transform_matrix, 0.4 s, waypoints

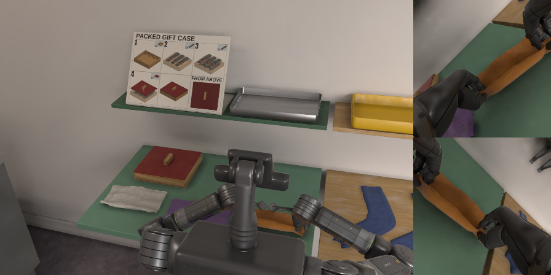R 488 -101 792, 5 0 -100, 99 10 5, 0, tips 16 43 122, 22 56 125, 4 56 124, -13 53 122, -28 55 109. L 488 87 792, 5 0 -100, -99 10 -5, 0, tips 16 -45 122, 21 -59 125, 4 -57 124, -12 -55 122, -28 -57 110. Base. Camera -597 -158 1788, 82 29 -50, 30 -95 -5
right matrix: -0.104 0.993 0.053 0.488 0.995 0.104 0.001 -0.101 -0.004 0.053 -0.999 0.792; gripper: 0.000; thumb: 0.016 0.043 0.122; index: 0.022 0.056 0.125; middle: 0.004 0.056 0.124; ring: -0.013 0.053 0.122; little: -0.028 0.055 0.109
left matrix: -0.101 -0.993 0.055 0.488 -0.995 0.101 0.002 0.087 -0.008 -0.054 -0.999 0.792; gripper: 0.000; thumb: 0.016 -0.045 0.122; index: 0.021 -0.059 0.125; middle: 0.004 -0.057 0.124; ring: -0.012 -0.055 0.122; little: -0.028 -0.057 0.110
base: 0.000 0.000 0.000

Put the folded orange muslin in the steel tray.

right matrix: -0.100 0.985 0.143 0.506 0.995 0.101 0.000 -0.102 -0.015 0.143 -0.990 0.828; thumb: 0.017 0.053 0.118; index: 0.021 0.048 0.122; middle: 0.004 0.054 0.123; ring: -0.013 0.052 0.122; little: -0.027 0.055 0.109
left matrix: -0.106 -0.984 0.144 0.507 -0.994 0.107 0.000 0.087 -0.015 -0.143 -0.990 0.828; thumb: 0.017 -0.054 0.118; index: 0.021 -0.049 0.122; middle: 0.004 -0.055 0.123; little: -0.028 -0.056 0.110
